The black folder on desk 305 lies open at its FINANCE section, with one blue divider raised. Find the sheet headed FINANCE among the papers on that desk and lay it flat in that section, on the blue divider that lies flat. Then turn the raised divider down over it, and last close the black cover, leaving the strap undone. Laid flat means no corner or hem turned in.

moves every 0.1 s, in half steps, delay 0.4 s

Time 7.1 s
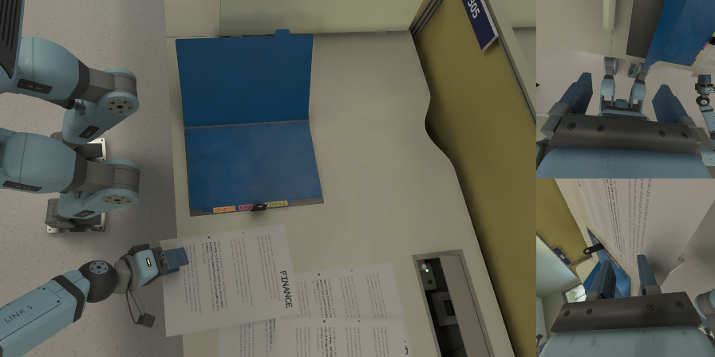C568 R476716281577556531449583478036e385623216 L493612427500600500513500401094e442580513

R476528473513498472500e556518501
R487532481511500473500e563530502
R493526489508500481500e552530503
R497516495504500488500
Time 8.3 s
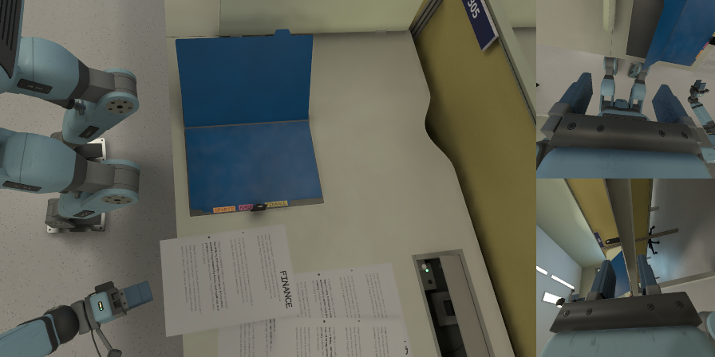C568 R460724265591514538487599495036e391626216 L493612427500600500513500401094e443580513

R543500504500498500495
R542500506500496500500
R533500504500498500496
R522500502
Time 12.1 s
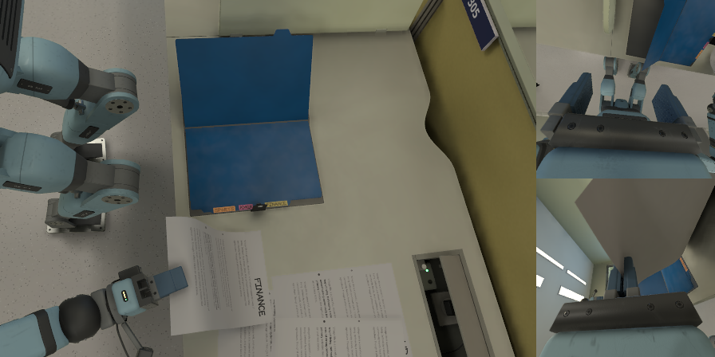C568 R484676268592502538498600499002e371614216 L493612427500600500513500401094e443580513

R516458604501500496500
R512474615
R511484620501500498500
R508492623
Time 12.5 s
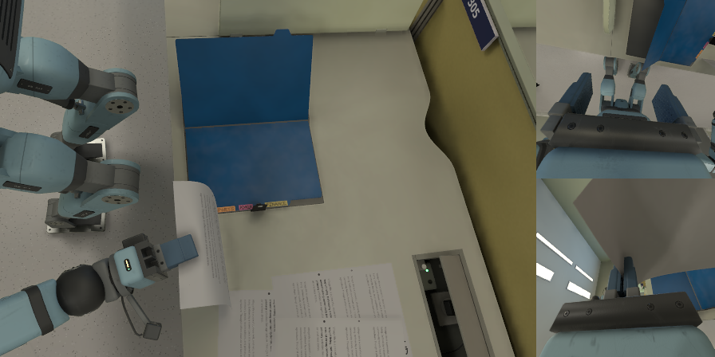C568 R489656280592494538505600502002e367615217 L493612427500600500513500401094e443580513

R510498621
R520498612499500502500
R533498602
R551500586499500502500
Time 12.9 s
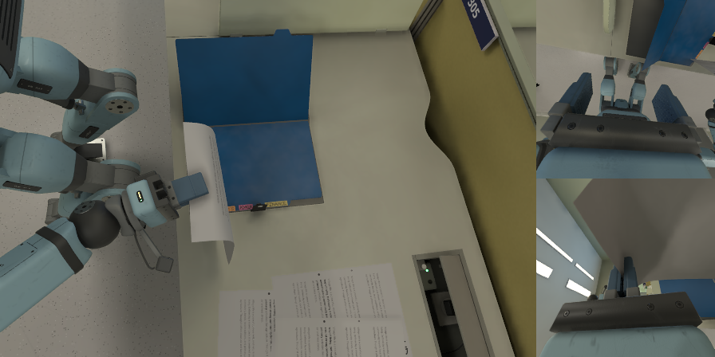C568 R492650306592493538507600503002e385621216 L493612427500600500513500401094e443580513

R567504570499500504500e607528546
R579506552499500504500e590512542
R589506536497500503500
R592510523497500503500
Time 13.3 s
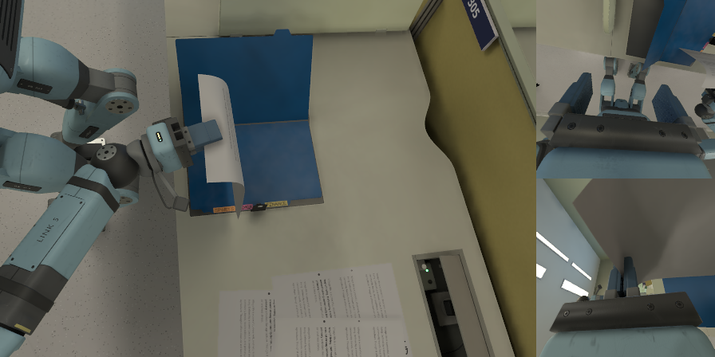C568 R498650330592494538506600502002e413632221 L493612427500600500513500401094e443580513

R588512515499500504500
R575510509
R562508506499500502500e531500522
R543506501499500502500
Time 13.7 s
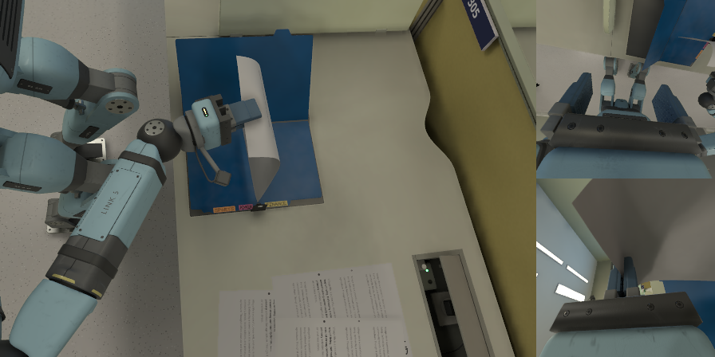C568 R513651340592497538503600501002e434637231 L493612427500600500513500401094e442580512

R526504500
R513504500
hold
hold
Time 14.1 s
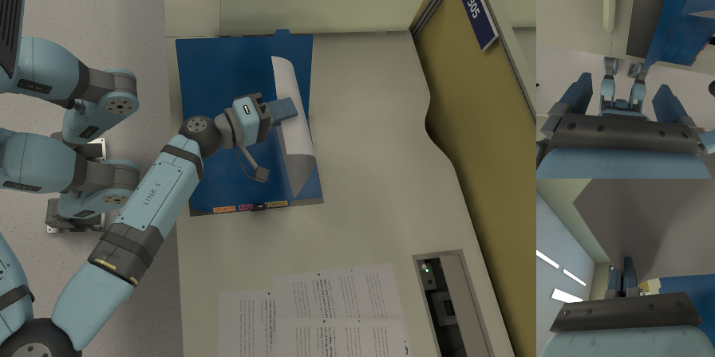C568 R532653343592499538501600500002e443638237 L493612427500600500513500401094e442580512

hold
hold
hold
hold
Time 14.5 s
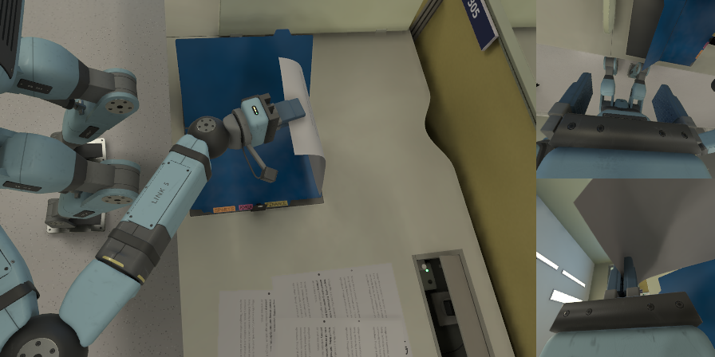C568 R534654343592500538500600500002e445638238 L493612427500600500513500401094e442580513

hold
hold
hold
hold
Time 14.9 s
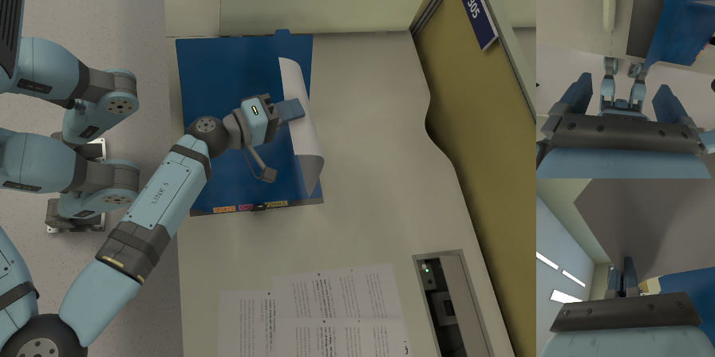C568 R534654343592500538500600500002e445638238 L493612427500600500513500401094e442580513

R490504497499500502500
R477512497499500504500
R458522494499500504500
R442532492498500506500
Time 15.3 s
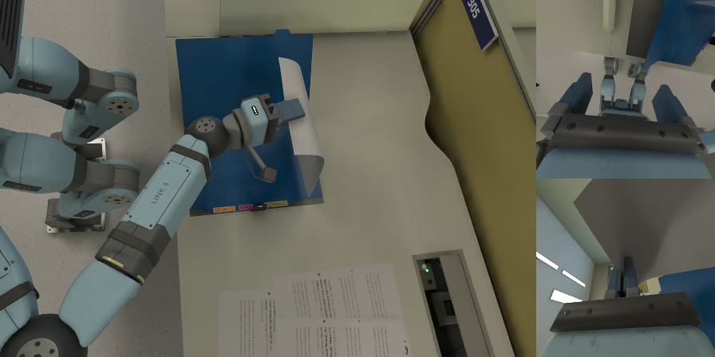C568 R534654343592500538500600500002e445638238 L493612427500600500513500401094e442580513

R431540490496500507500
R424544489495500509500e468498479
R421548490496500512500
R421552490496500512500
